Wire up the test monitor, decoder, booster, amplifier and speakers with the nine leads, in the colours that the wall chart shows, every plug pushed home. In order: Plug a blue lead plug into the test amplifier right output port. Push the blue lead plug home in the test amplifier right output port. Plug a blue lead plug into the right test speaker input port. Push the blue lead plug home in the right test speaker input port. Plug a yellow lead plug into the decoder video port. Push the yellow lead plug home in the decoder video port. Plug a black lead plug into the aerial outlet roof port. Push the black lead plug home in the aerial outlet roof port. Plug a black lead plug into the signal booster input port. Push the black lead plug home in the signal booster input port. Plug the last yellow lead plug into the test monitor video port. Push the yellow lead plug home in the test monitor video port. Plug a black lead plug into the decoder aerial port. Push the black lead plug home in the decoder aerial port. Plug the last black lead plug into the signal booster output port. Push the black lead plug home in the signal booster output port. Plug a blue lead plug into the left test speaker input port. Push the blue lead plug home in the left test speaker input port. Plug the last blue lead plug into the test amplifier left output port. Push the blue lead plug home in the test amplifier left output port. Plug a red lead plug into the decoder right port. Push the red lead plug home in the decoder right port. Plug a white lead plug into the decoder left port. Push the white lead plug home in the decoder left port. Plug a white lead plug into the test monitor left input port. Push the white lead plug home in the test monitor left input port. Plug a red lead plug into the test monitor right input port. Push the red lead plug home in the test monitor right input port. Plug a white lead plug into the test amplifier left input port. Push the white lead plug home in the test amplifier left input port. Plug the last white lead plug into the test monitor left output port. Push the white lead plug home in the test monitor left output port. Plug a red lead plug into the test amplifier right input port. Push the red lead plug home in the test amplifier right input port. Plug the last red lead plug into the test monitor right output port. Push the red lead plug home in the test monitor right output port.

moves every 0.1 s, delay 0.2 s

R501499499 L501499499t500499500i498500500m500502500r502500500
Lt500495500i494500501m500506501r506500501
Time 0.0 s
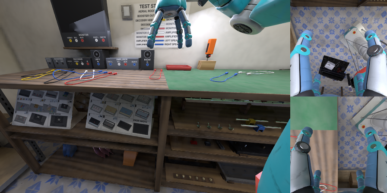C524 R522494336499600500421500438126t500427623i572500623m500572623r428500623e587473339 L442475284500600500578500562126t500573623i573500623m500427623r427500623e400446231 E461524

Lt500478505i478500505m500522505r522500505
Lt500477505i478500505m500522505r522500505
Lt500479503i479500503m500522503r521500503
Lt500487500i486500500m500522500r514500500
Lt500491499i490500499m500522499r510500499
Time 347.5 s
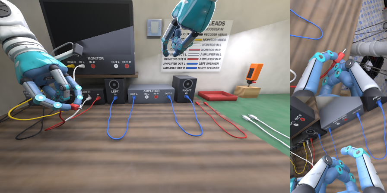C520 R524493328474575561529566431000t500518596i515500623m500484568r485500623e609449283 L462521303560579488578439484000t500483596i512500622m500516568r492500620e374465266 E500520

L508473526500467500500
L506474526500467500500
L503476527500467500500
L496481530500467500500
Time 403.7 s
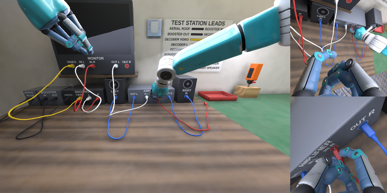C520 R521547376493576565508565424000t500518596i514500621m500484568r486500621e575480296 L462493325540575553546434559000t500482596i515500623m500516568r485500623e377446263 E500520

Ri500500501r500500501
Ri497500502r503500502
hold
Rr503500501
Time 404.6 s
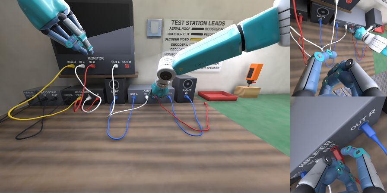C520 R521547376494576565507565424000t500518596i515500623m500484567r485500623e575479296 L462493325540575553546434559000t500483596i515500623m500516568r485500623e377446263 E500520

R501500490500503500500e501494500
R501499494e500495500
hold
hold
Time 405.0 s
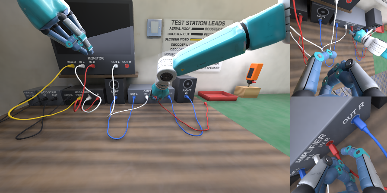C520 R522547371497576565504565424000t500518596i515500623m500484568r485500623e576477296 L462493325540575553546434559000t500482596i515500623m500516568r485500623e377446263 E500520

hold
Ri491500500r510500499
Ri482500490r518500490
Ri482500489r518500489
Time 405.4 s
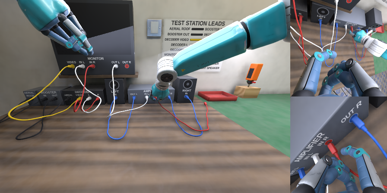C520 R522548371497576565503565424000t500518596i514500623m500484567r487500623e576478296 L462494325540575553546434559000t500483596i515500623m500516568r485500623e377446263 E500520

Ri484500489r517500488
Ri483500488r517500488
hold
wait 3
R500499501
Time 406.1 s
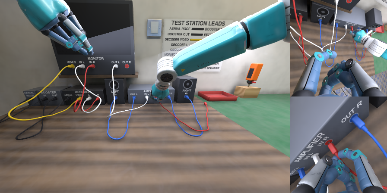C520 R522548371497576565504565424000t500518596i508500620m500484568r493500620e576478296 L462494325540575553546434559000t500482596i515500623m500517567r485500623e377446263 E500520

R500500504
R500499506500500500500
R500498508
R501497511
R502497512
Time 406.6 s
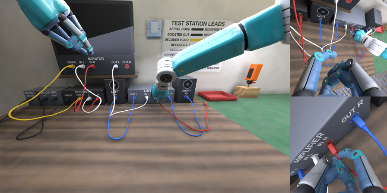C519 R521548372497577564504564423000t500518596i507500620m500484568r493500620e575479296 L462493325540575553546434559000t500483596i515500623m500516568r485500623e377446264 E500520

R502497514
R502497514
R503496514
R503496513
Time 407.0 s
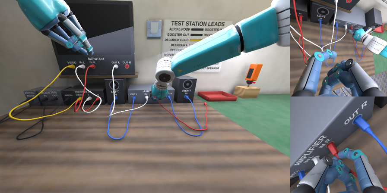C519 R521549374497577564504564423000t500518596i507500619m500484568r493500619e573480297 L462493325540575553546434559000t500482596i515500623m500516568r485500623e377447264 E500520

R502497507
R501498501
R501499500
hold
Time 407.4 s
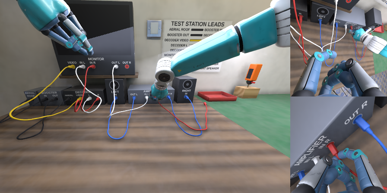C519 R521548374497577564504564423000t500518596i508500619m500484568r493500619e574480296 L462493325540575553546434559000t500482596i515500623m500516568r485500623e377446264 E500520

hold
R501499501
Ri498500498r502500498
Ri509500500r491500500
hold
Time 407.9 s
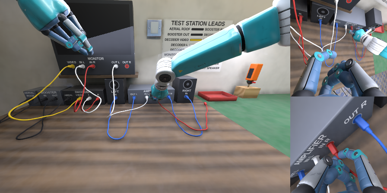C519 R521548373497576564504565424000t500518596i508500619m500484568r493500619e574480296 L462494325540575553546434559000t500482596i515500623m500516568r485500623e377446264 E500520

Ri509500499r491500499
Ri506500502r493500502
Ri501500503r498500503
Ri497500503r502500503
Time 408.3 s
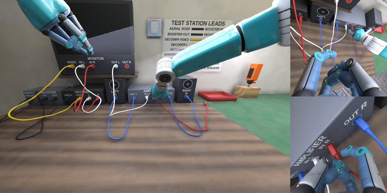C520 R521549373497576565504565424000t500518596i517500619m500484568r483500619e574480296 L462494325540575553546434559000t500482596i515500623m500517567r485500623e377446263 E500520

Ri497500502r503500502
hold
Ri499500501r501500501
hold
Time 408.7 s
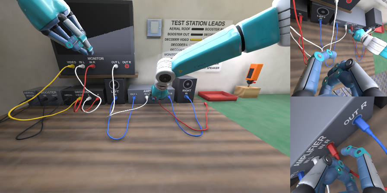C520 R521549373497576565504565424000t500518596i515500623m500484568r485500622e574480296 L462494325540575553546434559000t500482596i515500623m500516568r485500623e377446263 E500520

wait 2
R504485484500501500500 L480498498500495500500
R510474471500502500500 L460498497500489500500
R525474473500505500500 L449498495500486500500
R540484481500508500500 L448499495500486500500
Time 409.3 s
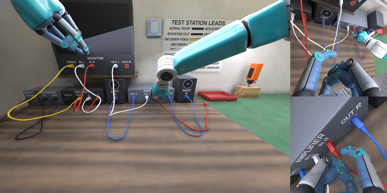C520 R523543367498576565502565424000t500518596i515500623m500484568r485500623e580474296 L454493325536575555541434563000t500482596i515500623m500517567r485500623e373447258 E500520

R550493491500509500500e536487493 L450499497500486500500
R553498496499510500500e534490490 L454499497500487500500
R553498498499510500500e532494490 L462499497500490501500
R554499498500510500500e531496489 L473499497500493501500
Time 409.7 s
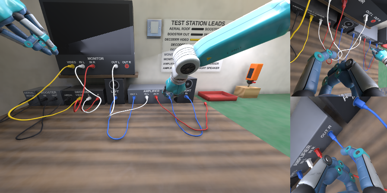C520 R543539363506576564492565424000t500518596i515500623m500484567r485500623e595468293 L432493324524575562527434570000t500482596i515500623m500516568r485500623e365449243 E500520

R554499499500510500500 L486498499500496500500
R554500499500510499500
R553500500500510499500
R552502503500509500500e522499488
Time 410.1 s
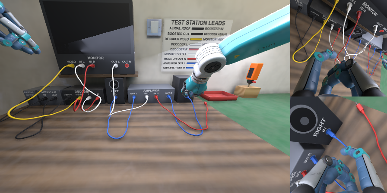C520 R566539362515576563481565426000t500518596i515500623m500484568r485500623e608466287 L424493324520575563523434572000t500482596i515500623m500516567r485500623e364449238 E500520

R544510510500509500500
R534517516500508500500
R523520515500505500500
R515516511
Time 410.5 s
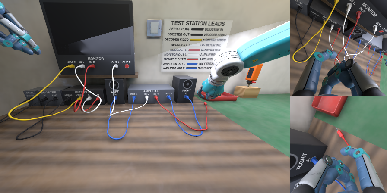C519 R585544366523576560472564429000t500518596i515500623m500484567r485500623e614470285 L425493324520575563523434571000t500483596i515500623m500516568r485500623e364449238 E500520

R507509505500501500500
hold
hold
hold
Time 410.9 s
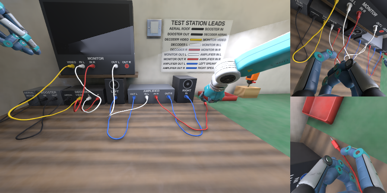C520 R590549369525577559470564429000t500518596i515500623m500484568r485500623e613474286 L425493324520575563523434572000t500482596i515500623m500516568r485500623e364449238 E500520

R504503511
R508508520500499500500
R507510518
R504509511
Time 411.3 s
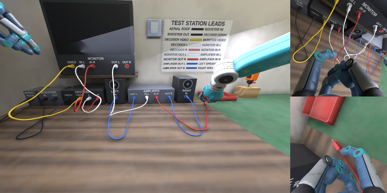C520 R591551374524577559470564429000t500518596i515500623m500484568r485500623e611476287 L425493324520575563523434571000t500482596i515500623m500517567r485500623e364449238 E500520

R501508504
R501506501
R500503500
R500501499
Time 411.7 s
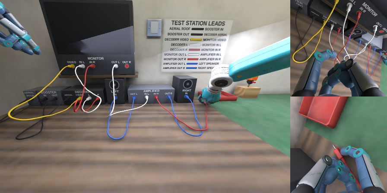C520 R592555377524577559471564429000t500518596i515500623m500484567r485500623e608480288 L425493324520575563523434572000t500482596i515500623m500516568r485500623e364449238 E500520

hold
hold
Ri490500499r509500500
Ri484500492r516500493
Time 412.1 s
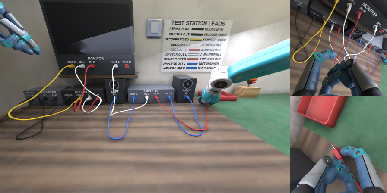C520 R592556377524577559471564429000t500518596i515500623m500484568r485500623e608480288 L425493324520575563523434572000t500482596i515500623m500516567r485500623e364449238 E500520

Ri483500491r517500491
Ri482500489r518500489
Ri482500489r518500489
hold
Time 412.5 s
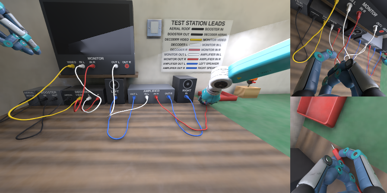C520 R592556377524577559471564429000t500518596i509500622m500484567r489500623e608480288 L425493324520575563523434572000t500483596i515500623m500516568r485500623e364449238 E500520

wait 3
R499486493
R497473486e513477494
R495462480501499500500e518468490
R492458476501498501500e519467487
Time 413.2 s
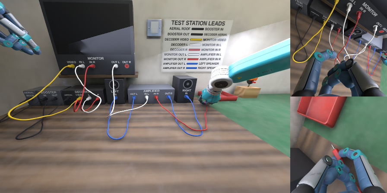C520 R592552375524577559471564429000t500518596i509500622m500484568r489500623e611476287 L425493324520575563523434572000t500482596i515500623m500517567r485500623e364449238 E500520

R485457476501497504500
R477461477502495506500
R468466478502494506500
R463470479502494506500
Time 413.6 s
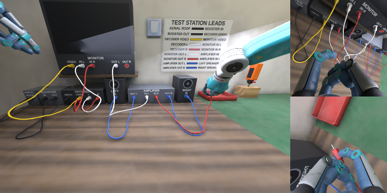C520 R587535366519576562471565429000t500518596i509500622m500484567r489500623e619463281 L425493324520575563523434572000t500483596i515500623m500516568r485500623e364449238 E500520

R461471481502495507500
R461472481502494507500e498486498
R461472480502494506500e496485499
R460472481501494507500e493487501
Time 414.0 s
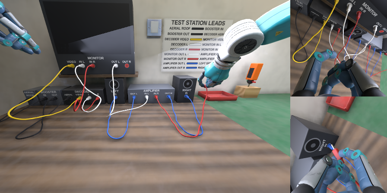C520 R571523357506575566471564429000t500518596i509500622m500484568r489500623e620457279 L425493324520575563523434572000t500482596i515500623m500516568r485500623e364449238 E500520

R459474482501494507500e492489502
R458476484501494507500
R455480488501494507500
R452484492501494507500
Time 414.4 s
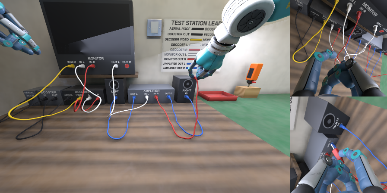C520 R553512349493574567471563428000t500518596i509500622m500484568r489500623e617452279 L425493324520575563523434572000t500482596i515500623m500516568r485500623e364449238 E500520

R450488497501494507500e475497514
R450490499501494507500
R450491499501494507500
R450492499501495507500 L500499499
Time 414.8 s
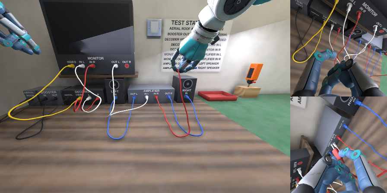C520 R532506347480571567471561426000t500518596i509500622m500484567r489500623e606451285 L425493324520575563523434571000t500482596i515500623m500516568r485500623e364449238 E500520

R450492500501495507500e469505513
R450492501500494507500e468503511
R450493505500494507500e467506510
R453495512501494506500e465511510
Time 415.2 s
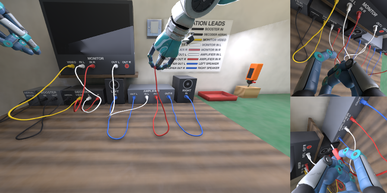C520 R510503347467568566471559425000t500518596i509500622m500484568r489500623e593454291 L425493324520575563523434572000t500482596i515500623m500517567r485500623e364449238 E500520

R458500523501495505500e464514509
R465503532500496505500e465515507
R474504532
R483503529
